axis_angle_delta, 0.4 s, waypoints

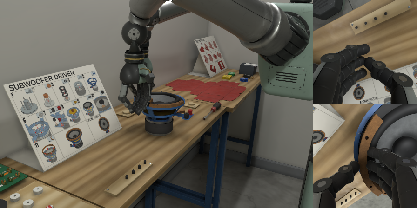R 580 68 1028, 1 0 -100, -66 -75 0, 9, tips 0 -17 145, 23 12 147, 0 10 147, -23 13 147. L 465 299 1054, -1 1 -100, 50 86 0, 0, tips 0 7 144, 23 -2 145, 0 -7 148, -23 -2 145. Base. Camera -15 1076 1380, 43 -84 -32, -88 -47 3

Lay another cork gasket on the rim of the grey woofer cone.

right position: 0.7 0.4 -0.3; rotation: -0.65 0.76 0.00 1.5; gripper: 0.0; thumb: 0.0 0.8 -0.3; index: 0.0 -0.4 -0.1; middle: 0.0 -0.3 -0.1; ring: 0.0 -0.5 -0.2
left position: 0.0 0.0 0.0; thumb: 0.0 -0.1 0.0; index: 0.0 0.0 0.0; middle: 0.0 0.4 -0.1; ring: 0.0 0.0 0.0
base: 0.0 0.0 0.0
